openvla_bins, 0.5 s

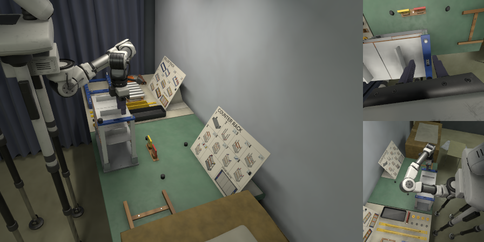R -271 -54 1096, -7 84 55, 50 50 -71, 44. Base. Camera 908, 6 -84 -55

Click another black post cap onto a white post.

206 114 172 129 108 114 103 128 128 128
